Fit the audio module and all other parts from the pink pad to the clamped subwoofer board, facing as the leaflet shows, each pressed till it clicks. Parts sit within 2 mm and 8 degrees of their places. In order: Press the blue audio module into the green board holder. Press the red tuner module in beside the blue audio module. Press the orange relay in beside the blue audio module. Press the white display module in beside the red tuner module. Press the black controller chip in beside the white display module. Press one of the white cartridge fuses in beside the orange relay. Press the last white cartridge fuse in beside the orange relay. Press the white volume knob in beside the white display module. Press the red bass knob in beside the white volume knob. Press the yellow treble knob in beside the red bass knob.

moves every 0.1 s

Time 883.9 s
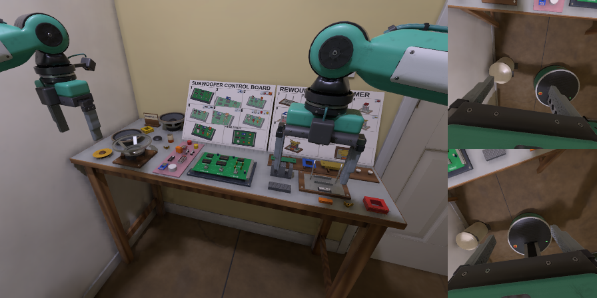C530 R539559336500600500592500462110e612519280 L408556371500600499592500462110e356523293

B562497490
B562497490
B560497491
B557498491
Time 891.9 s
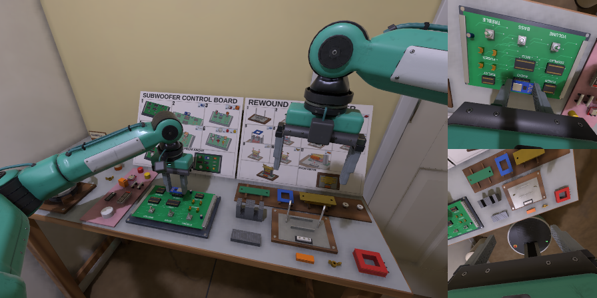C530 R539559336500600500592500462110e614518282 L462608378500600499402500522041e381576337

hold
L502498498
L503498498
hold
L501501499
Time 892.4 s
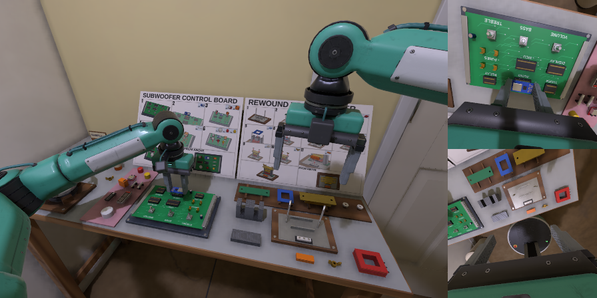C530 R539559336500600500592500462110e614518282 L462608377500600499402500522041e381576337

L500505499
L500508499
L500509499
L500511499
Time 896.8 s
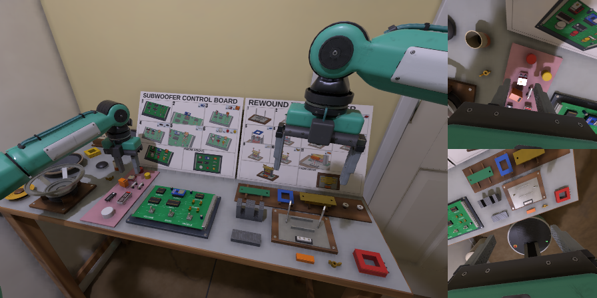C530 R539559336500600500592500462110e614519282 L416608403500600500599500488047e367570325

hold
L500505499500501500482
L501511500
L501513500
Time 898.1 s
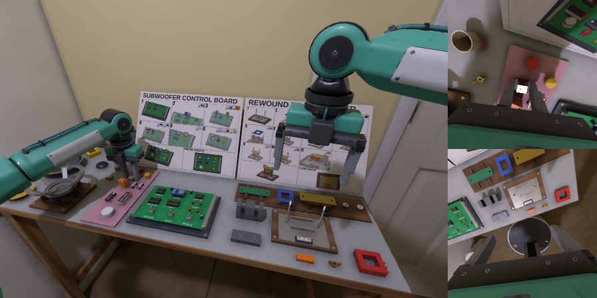C530 R539559336500600500592500462110e614519282 L416615403500600500599500487021e367572324

hold
hold
L500494499
L500486499
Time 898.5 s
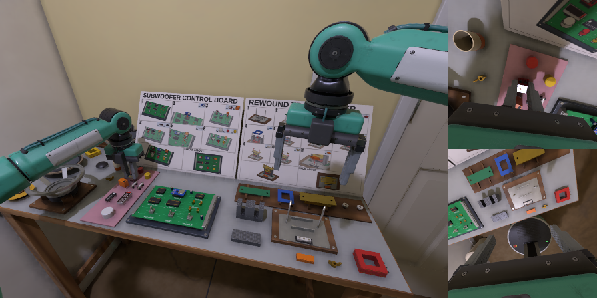C530 R539559336500600500592500462110e614519282 L415613403500600500599500488019e366572324

L502473498500502500500
L505461496500506500500e505491507
L513463491500517500500e506491508
L524478484500534500500e505496506
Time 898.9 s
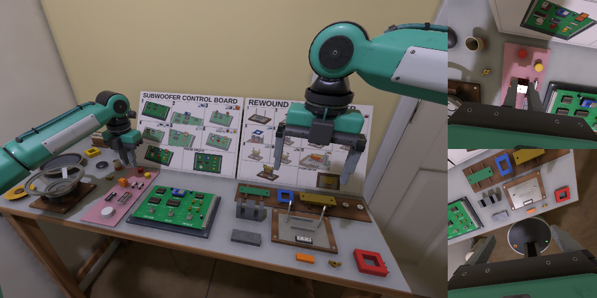C530 R539559336500600500592500462110e614519282 L420600401500600500595500468019e368568326

L531492479500545501500
L533497477500548501500
L533499477500549500500
L533499477500549500500
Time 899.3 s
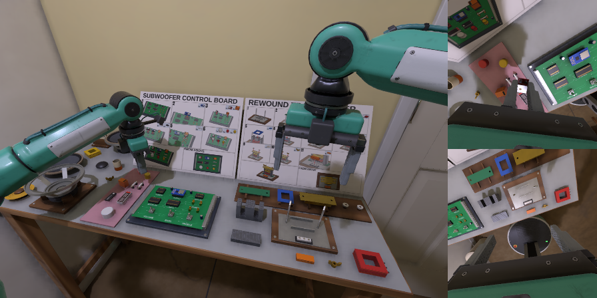C530 R539559336500600500592500462110e614519282 L434599391500600501549501413019e369569327

L533499477500547500500
L531499478499545500500e509502509
L526504482499538500500e508501508
L519512487500528500500
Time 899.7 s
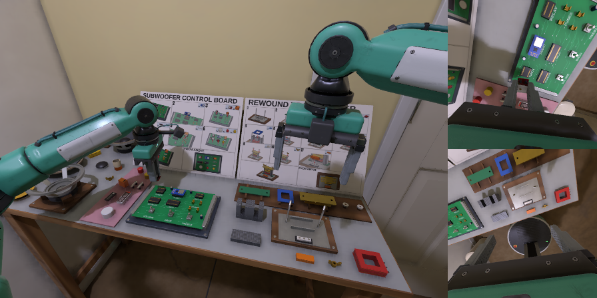C530 R539558336500600500592500462110e614518282 L446600383500600500489500401019e372569330

L511516492500517499500
L505516495500507499500
L502512497500502500500
L501507499
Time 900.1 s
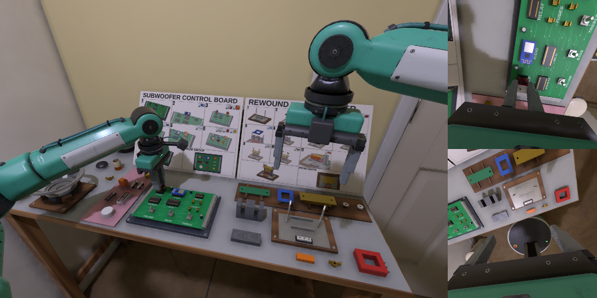C530 R539558336500600500592500462110e614518282 L448607382500600500478500403019e372571330

hold
L500500499
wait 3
L501499499
L501501500
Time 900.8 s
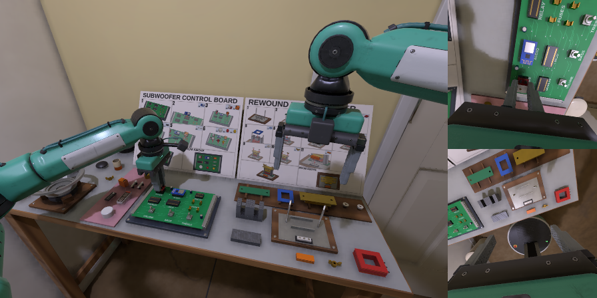C530 R539558336500600500592500462110e614518282 L448607382500600500478500402019e372572330

L501505500
L500508499
L500509498
L500510499
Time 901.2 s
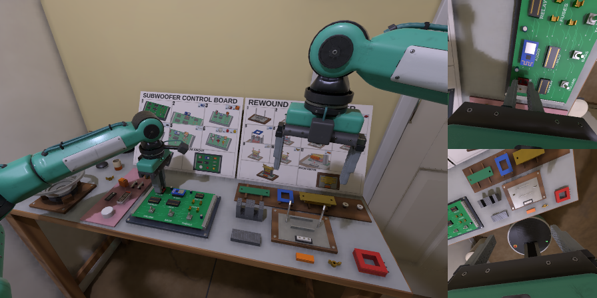C530 R539558336500600500592500462110e614518283 L448610382500600500478500402019e372572330

hold
L500509499
L500503499
L500497499
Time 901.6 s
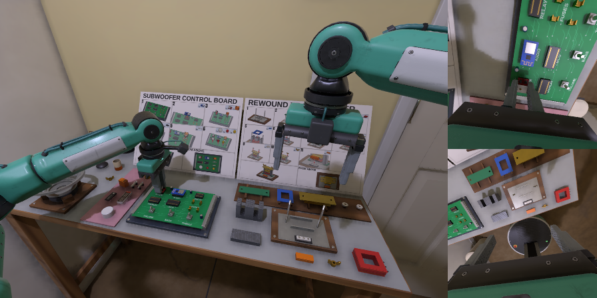C530 R539559336500600500592500462110e614519283 L448610382500600500478500402019e372572330

L500496499
hold
hold
hold
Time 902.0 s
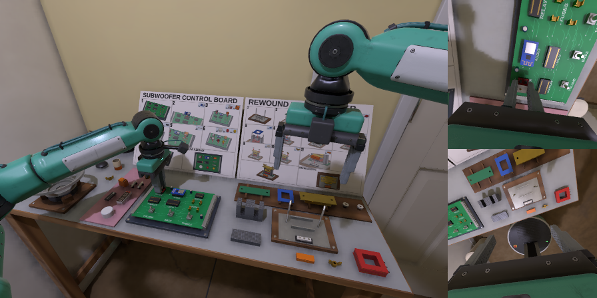C530 R539558336500600500592500462110e614518282 L448609382500600500478500402019e372572330

L500496499500501500510
L500496499500501500506
L500496499500500500500
hold
hold
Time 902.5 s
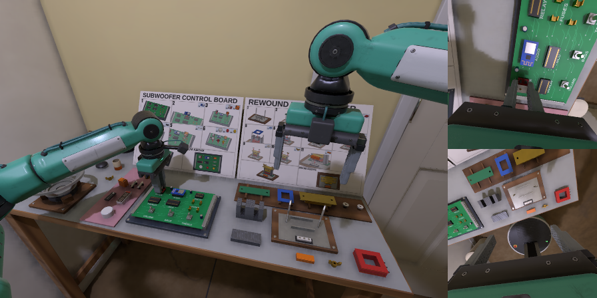C530 R539558336500600500592500462110e614518282 L448609382500600500478500402022e372572330

hold
L501496499
L500489499
L495481500500501500500
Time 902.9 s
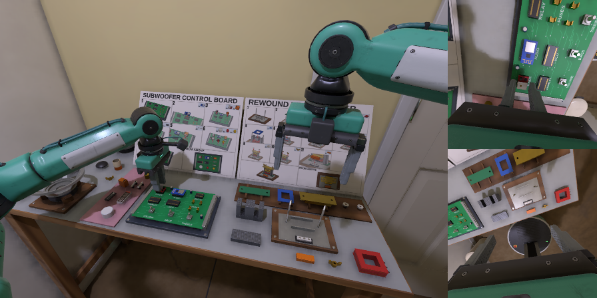C530 R539558336500600500592500462110e614518282 L447606382500600500477500403025e372572330

L477481506500504500500
L458484513500508500500
L446490517501510500500
L444497517501510500500
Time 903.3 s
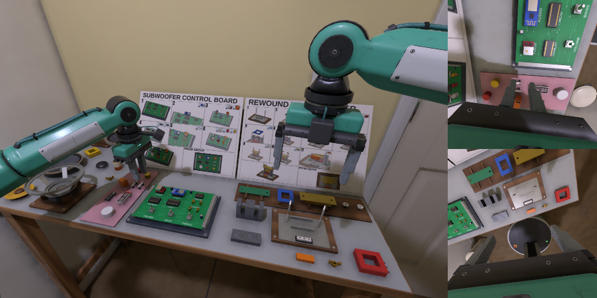C530 R539558336500600500592500462110e614518282 L428601388501600500466500406025e366569324

L451500515500509500500
L460502512500507501500
L474506508501505501500
L486509504
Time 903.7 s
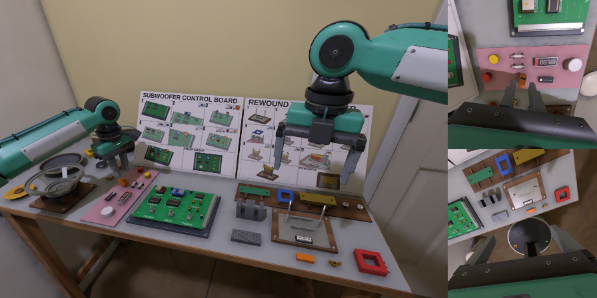C530 R539558336500600500592500462110e614518282 L413603393501600500457500410025e362567318

L494508501
L498504500
L501501499
hold
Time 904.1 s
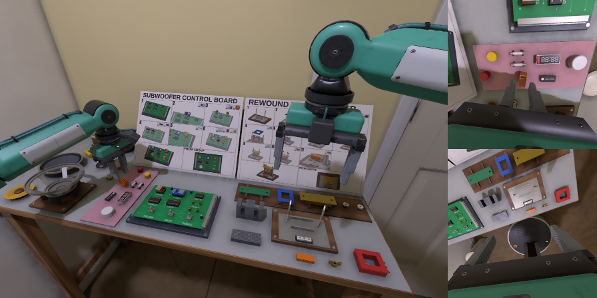C530 R539558336500600500592500462110e614518282 L412605394500600500457500410025e361567317

hold
hold
L500506499
L500514498
L500516498
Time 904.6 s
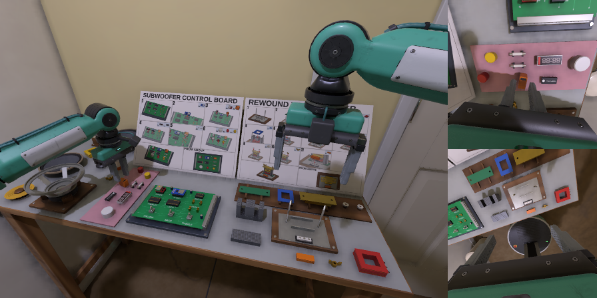C530 R539558336500600500592500462110e614518282 L412608394500600500457500410025e360568317

L500514499
L501509499
L501505499e501498502
hold
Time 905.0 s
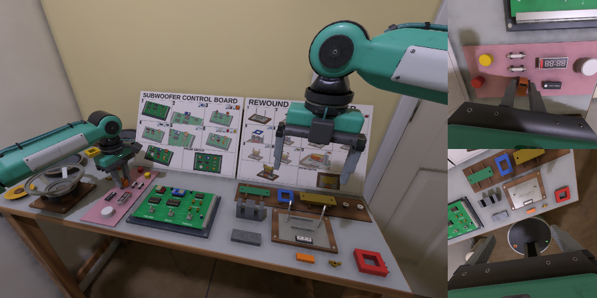C530 R539558336500600500592500462110e614518282 L412613394500600500457500410025e360568316

hold
hold
L500499498500500500475
hold
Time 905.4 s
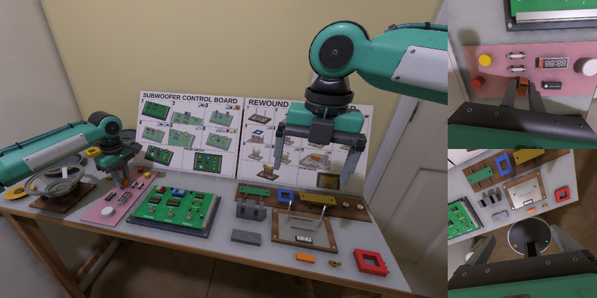C530 R539558336500600500592500462110e614518282 L412614394500600500457500410016e360568316

hold
hold
L500497499
L500489499
L501478499500499500500
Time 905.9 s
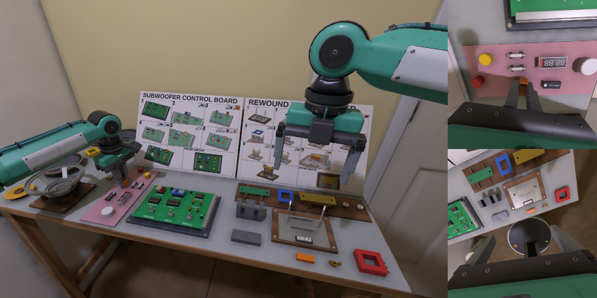C530 R539558336500600500592500462110e614518282 L412612394500600500457500410015e360567316

L505465498500495500500
L510459496500487500500
L521471493500472500500
L531487491499457500500
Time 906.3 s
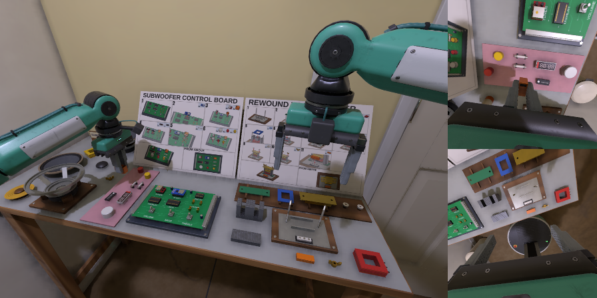C530 R539558336500600500592500462110e614518282 L417598392500600501479501402015e362566320

L536497490499451500500
L536499490500449500500
L536499489500449500500e513502515
L536498489499449499500
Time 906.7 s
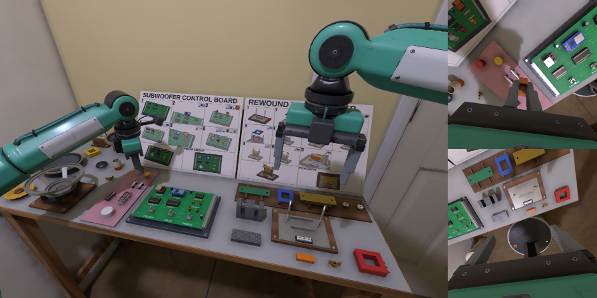C530 R539558336500600500592500462110e614518282 L432597388499600500552501415015e368568326

L536498489500449499500
L536499489500449500500
L535499489499449500500
L535499490499449500500
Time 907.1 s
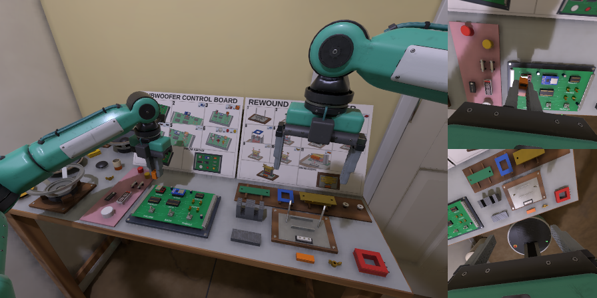C530 R539558336500600500592500462110e614518282 L448597384500600500597500475015e375570333

L536499490500449500500e518497516
L536499489500449500500e519491516
L536498489500449499500e519494515
L536499489500449499500e520493515
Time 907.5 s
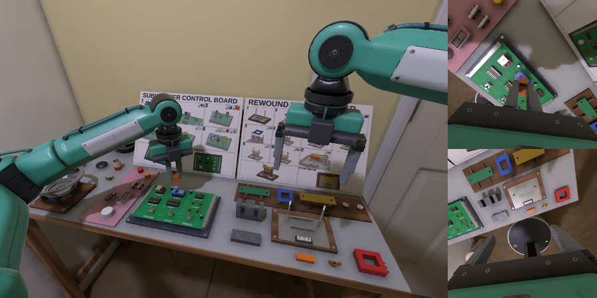C530 R539559336500600500592500462110e614518282 L463597380500600500587501550015e383568340

L534499490500450500500e521491515
L532500491500453500500
L526507492500462500500
L519514493500473500500
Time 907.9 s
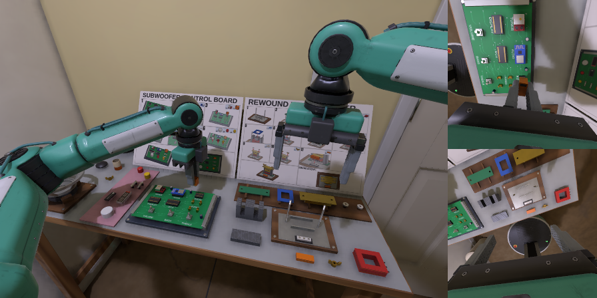C530 R539558336500600500592500462110e613518282 L477599376500600499536501593015e392567346

L510516496501485500500
L504515498501494500500
L501510499
L501505499
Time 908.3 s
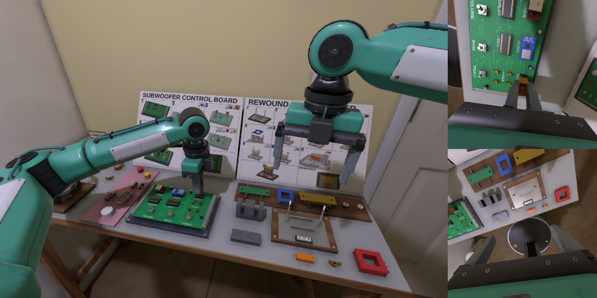C530 R539558336500600500592500462110e614518282 L479605375500600500522500597015e393569346

hold
hold
L500499499
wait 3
L500500499
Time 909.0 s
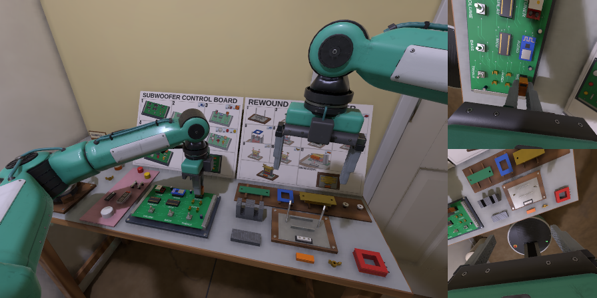C530 R539558336500600500592500462110e614518282 L479606375500600500523500597015e393570346

L500502499
L500505499
L501508499
L501509499
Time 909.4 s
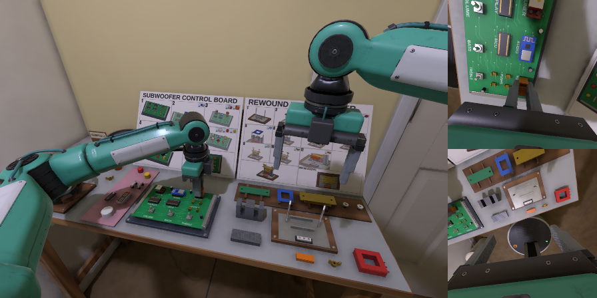C530 R539558336500600500592500462110e614518283 L479608376500600500523500597015e393571346

L500510499
L500511499
L500509499
L500503499
